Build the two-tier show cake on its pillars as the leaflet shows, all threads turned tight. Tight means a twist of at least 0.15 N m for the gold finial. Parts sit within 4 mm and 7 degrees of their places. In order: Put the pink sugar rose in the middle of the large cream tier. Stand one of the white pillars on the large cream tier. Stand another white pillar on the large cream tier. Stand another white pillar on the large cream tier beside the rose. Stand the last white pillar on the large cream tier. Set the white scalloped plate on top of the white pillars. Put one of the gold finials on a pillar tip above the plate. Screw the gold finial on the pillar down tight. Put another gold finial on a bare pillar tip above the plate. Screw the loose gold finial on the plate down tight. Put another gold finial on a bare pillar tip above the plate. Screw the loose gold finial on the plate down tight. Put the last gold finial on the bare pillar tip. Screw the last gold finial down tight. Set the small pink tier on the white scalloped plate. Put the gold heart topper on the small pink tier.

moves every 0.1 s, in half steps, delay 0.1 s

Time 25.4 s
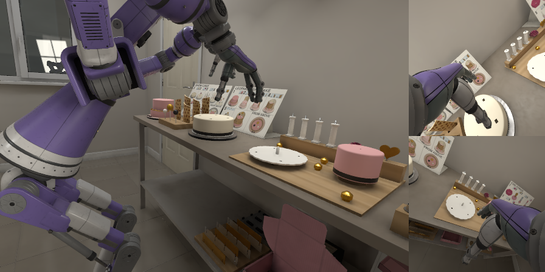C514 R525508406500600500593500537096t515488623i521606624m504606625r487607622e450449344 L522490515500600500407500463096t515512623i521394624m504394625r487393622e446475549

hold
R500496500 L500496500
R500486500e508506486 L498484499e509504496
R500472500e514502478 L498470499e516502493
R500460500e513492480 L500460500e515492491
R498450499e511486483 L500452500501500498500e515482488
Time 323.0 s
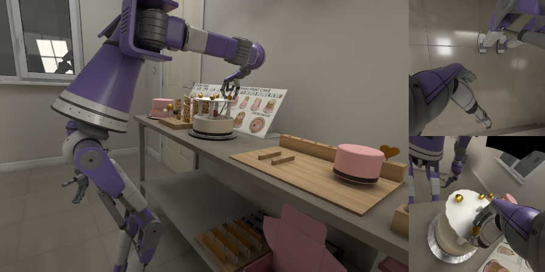C514 R535515538500600500406500535029t515524624i523569625m506569625r490541566e531469466 L351635482478540411476409465096t515512623i521394624m504394625r487393622e356522504

Rt500504500i500495500m500495500
Ri500498499m500498499
Rt502517495i499492497m500492496r500500499
Rt504531487i498485494m499485493r500500497
Rt504536482i498482493m499483491
R500498500500506500500t504534483m499483492r500500497
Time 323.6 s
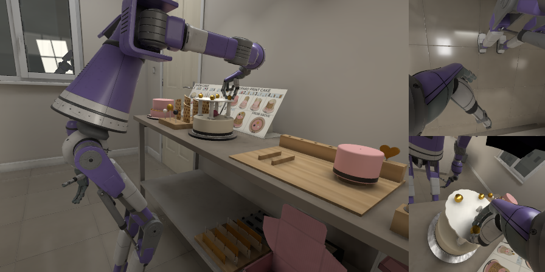C514 R535515538500600500406500535016t516532624i524563625m506563624r490541564e531469466 L351635482478540411476409465096t515512623i521394624m504394625r487393622e356522505

R500498500500544500500t504534484i497481493m500483492r500500497e523500448
R500500500498588499500t503531486i496482494m500483493
R499500497500608500500t502527488i495484494m500485494r500500497
R499500497502606501500t502524491i496488496m500488495e527482404
R500498500502600501500t502518494i497490497m500490496r500501497
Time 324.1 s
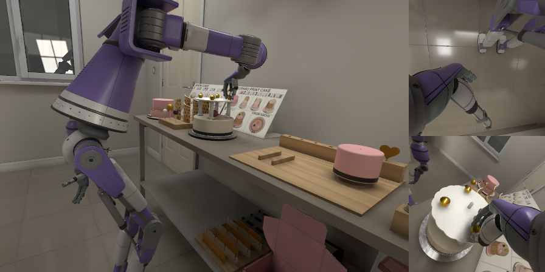C514 R535515538501600499436501577015t515533623i525562625m505563625r490541560e537470451 L351635482478540411476409465096t515512623i521394624m504394625r487393622e356522505

R500500500500594500500t503514495i498491497m501492497
R500500500501586498500t503511497i498493498m500494498r500501498
R501500498501584498500t503511497r500501499e501484491
R500500500502588501500t503515495i498492497m500492497
R500500500502594501500t503519493i498489496m500490496r500501499
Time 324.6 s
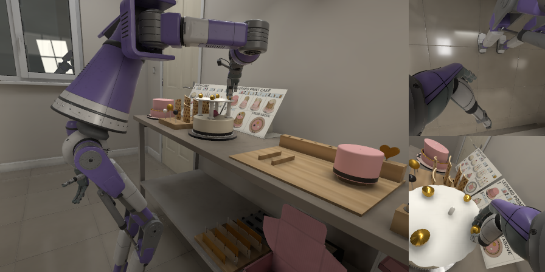C514 R535515538500600500522500598017t515531624i524563625m506563625r490542556e539462440 L350635482478540411476409465096t515512623i521394624m504394625r487393622e356522504

R500500500500604500500t503521493
R502500501500612500500t503524491i498487496m499488495e485496573
R502500501500618500500t503526489i498486495m499487494
R502500501498620499500t504526490e468500600
R502500501498622499500t504525490i498487496m500489495e459502604
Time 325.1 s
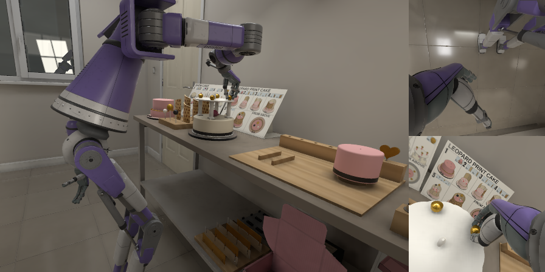C514 R535515538499600501589500546016t515531624i524562625m505562625r490543556e536462454 L351635482478540411475409465096t515512623i521394624m504394625r487393622e356522505

R500500500498618499500e452476597
R500502500497616501500t503523491i497489496m500491496e441448595
R501500498497618501500t503520493i497490497m500491497e434450591
R503498499500620500500t503518494m500492497
R501498498501608498500i498491497m500493497
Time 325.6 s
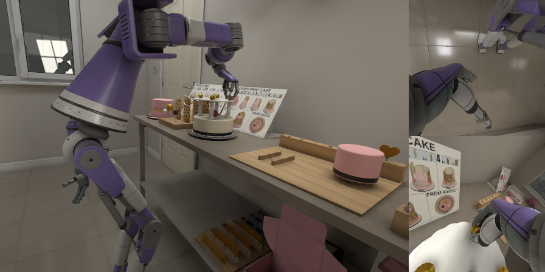C514 R535515538499600500581500442016t515531624i524562625m506562624r490543556e523455480 L351635482478540411476409465096t515512623i521394624m504394625r487393622e356522505

R501500498500564500500t503517495e467516538
R500500500498522499500t502516495i499492497m500494497
hold
Rt503517494m500493497
R501500498500498500500t502513496i498493498m500495498
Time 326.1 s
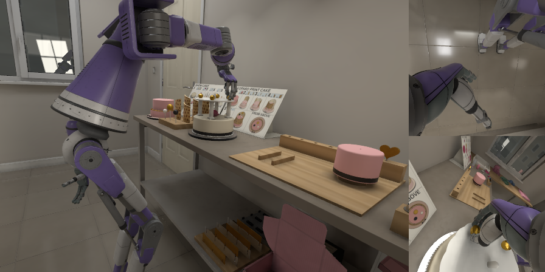C514 R535515538500600500542500409017t515531624i524563625m506563625r490543556e515458489 L351635482478540411476409466096t515512623i521394624m504394625r487393622e356522504

R501500498500494500500t500504499i499498499m500498499
R501500498500478500500t500499500i500501500m500501500
R501500498500440500500t500499500i500501500m500501500e536494461
R501500498502404501500t500498500i500502500m500502500
R500500500502388501500t499498500i500502500m500503500
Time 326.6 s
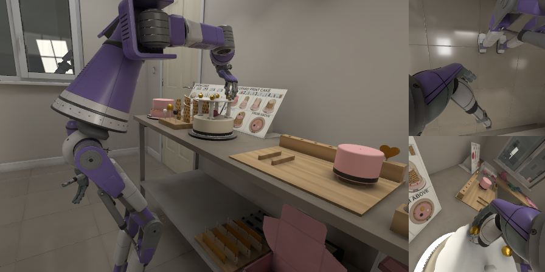C514 R535515538500600500560500420020t515529624i524564625m506564625r490543556e518457485 L351635482478540411476409466096t515512623i521394624m504394625r487393622e356522505

R500498500500386500500t499497500i500503500m500504500
R500500500500384500500t500497500e547470416
R498500499500384500500i500502500
R498500499500384500500r500498505e539486407
R500500500501382503500i500501500m501501500r500499505
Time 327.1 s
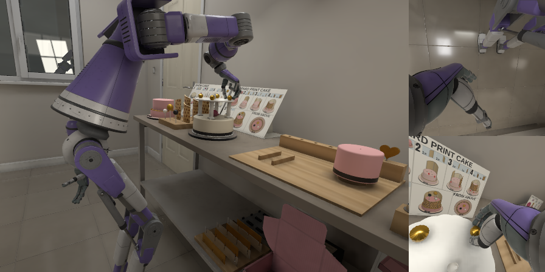C514 R535515538501600500599500513028t515525624i524567625m506568625r490543556e531450464 L351635482478540411476409465096t515512623i521394624m504394625r487393622e356522505

R501500498501386503500i500501500r500500506e527502406
R501500498502388501500r500499505
R500500500502400501500r500499505
R502500501502416501500r500499503
R503500502501420503500
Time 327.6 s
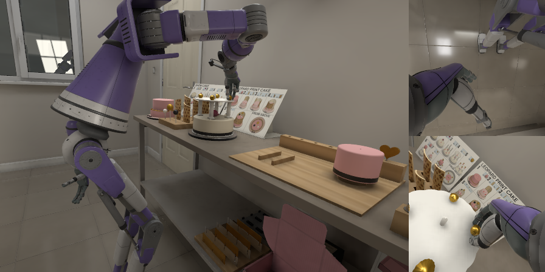C514 R535516537501600499541500591029t515525624i524569625m507569625r490541564e538451443 L351635482478540411476409465096t515512623i521394624m504394625r487393622e356522504

R502500501501424503500
R502498501502424501500e503550507
R502500501501422498500r500500501e500576519
R502502501500412500500e491580544
R501504498500400500500
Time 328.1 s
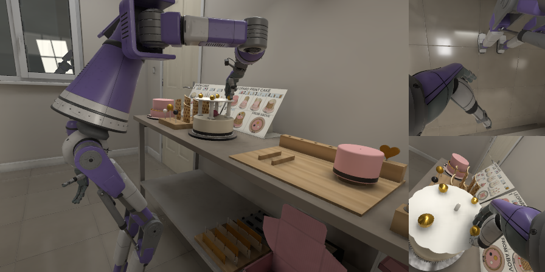C514 R535515538500600500471500596029t515524624i524569625m507569625r490541566e539462442 L351635482478540411476409465096t515512623i521394624m504394625r487393622e356522505

R500500500500392500500
R499502502500390500500
R496498502500422500500
R497498501501466498500
R501498498499492497500
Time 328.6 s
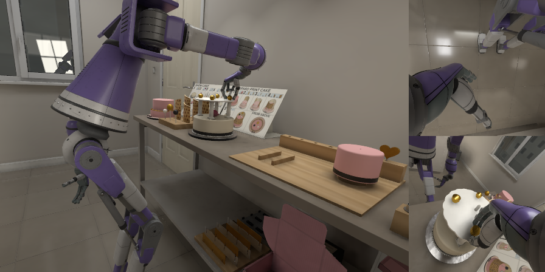C514 R535515538499600501408498539029t515524624i524569625m507569625r490541566e532470465 L351635482478540411476409466096t515512623i521394624m504394625r487393622e356522505

hold
Rt500501500m500499500
Rt500504500i500496500m500496500
hold
Rt500504500m500496500
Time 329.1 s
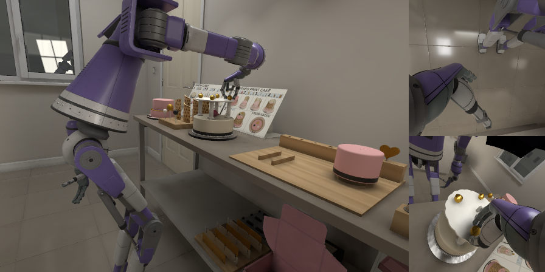C514 R535515538500600500406500535025t515527624i524567625m507567625r490541566e531469466 L351635482478540411476409465096t515512623i521394624m504394625r487393622e356522505

Rt500504500i500496500m500496500
Rt500502500i499500500m500499500
Rt502518495i498492498m499492497r500500498
Rt504533486i498485495m499485493r500500497
R500502500500502500500t505538481i498482493m499482491
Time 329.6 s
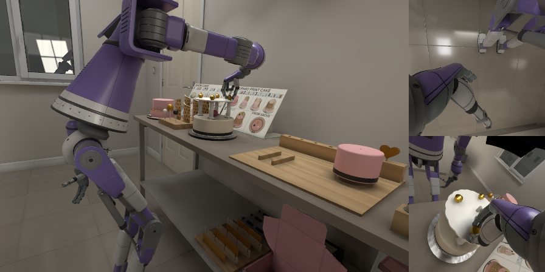C514 R535515538500600500406500535017t515531624i523563625m506564625r490541565e531469466 L351635482478540411476409465096t515512623i521394624m504394625r487393622e356522505

R500502500498538499500t504534483r500500497
R500500500498584499500t503533485i497483494m499482492r500500497e537502403
R501500498500606500500t503529488i497485495m499483493
R501500498502608501500t503528488i497486495m499485494r500500497
R500500500503600499500t503523491i497489496m500487495e517472423
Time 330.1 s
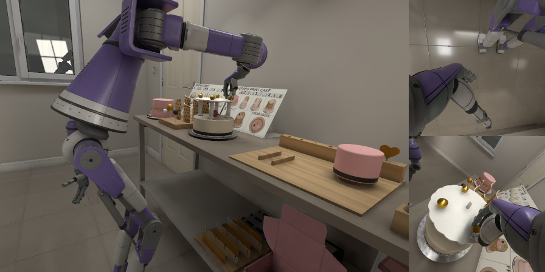C514 R535515538500600499442501581015t515532624i524562625m505563625r490541561e537469451 L351635482478540411476409465096t515512623i521394624m504394625r487393622e356522505

R500500500501594498500t502519493i498491497m501490496r500501497
R501500498500588500500t501515495i498492498m501492497r500501497
R502502501501586503500t501514496i498492498e502484489
R502502501502586501500r500501498
R501502498500588500500
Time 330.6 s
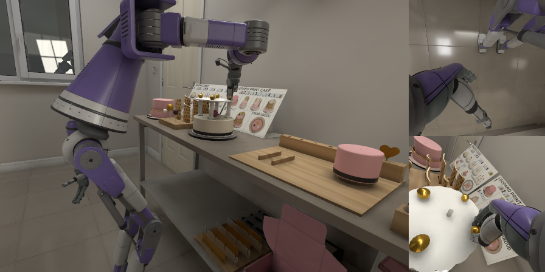C514 R535515538500600500529500596017t514531624i524563625m506564625r490542556e539462440 L350635482478540411476409465096t515512623i521394624m504394625r487393622e356522504

R501502498498600499500t503516495m500491496r500501499
R502502501498612499500t503517494i498491497m500490496
R502502501500620500500t503518494i498490496e477498590
R502500501500620500500t503520493i498489496
R502500501498620499500t503522492i498488496m499489496e460502602
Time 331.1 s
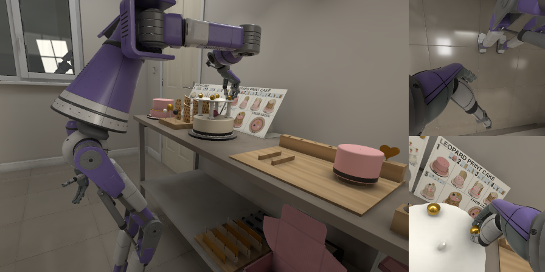C514 R535515538500600500593500537017t514531624i524563625m507563625r490543555e536462453 L351635482478540411476409465096t515512623i521394624m504394625r487393622e356522505

R500502500498620499500t503525491e451480602
R500502500498618499500i498488496m499489495e443450596
R501502498498616499500t504525491e437450590
R502500501500618500500t504523491i498489496
R500498500500612500500t504522492i498490497m500490496e442522567
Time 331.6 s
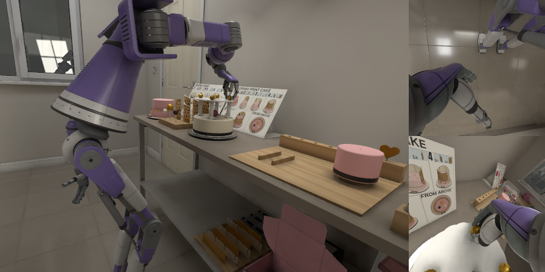C514 R535515538500600500576500435016t514531624i524562625m506562624r490543555e523455479 L350635482478540411476409466096t515512623i521394624m504394625r487393622e356522505

R501500498500570500500m500491497
R501500498t503521493
R501500498500504500500t503520493i499490497
Rt503519494i499491497m500492496
Rt503517495m500492497
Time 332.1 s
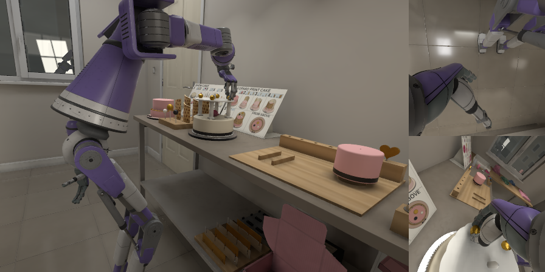C514 R535515538500600500542500409016t514531624i524562625m506562625r490543555e515458488 L351635482478540411476409465096t515512623i521394624m504394625r487393622e356522505

R500500500500498500500t502513496i499494498m500494497
R500500500500494500500t501505499i499498500m500498500
R501500498500482500500t500499500i500501500m500501500
R501502498500444500500i500501500m500501500
R503502499501406498500t500499500i500502500m500502500e550482442
R501500498502388501500t500499500i500502500m500503500
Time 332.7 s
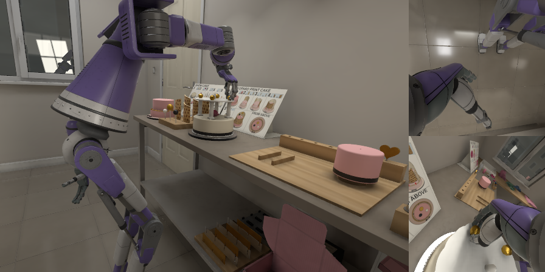C514 R535516538500600500566500425021t515528624i524564625m506564625r490543555e521456482 L351635482478540411476409466096t515512623i521394624m504394625r487393622e356522505

R500498500502382501500t500496500i500504500m500505500r500499502
R500500500500384500500t500496500r500499505e548470415
R498500499500386500500i500503500r500497506
R498500499500386500500r500498506e540484405
R500500500502386501500r500499505
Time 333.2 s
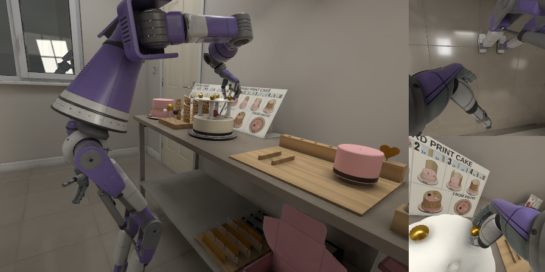C514 R535516538500600500597500522030t515524624i524569625m506569625r490540561e533450459 L351635482478540411476409466096t515512623i521394624m504394625r487393622e356522505

R500500500501384503500r500500504e527500406
R500498500501384503500
R502498501502400501500
R503500502502414501500t500501500
R503500502502422501500
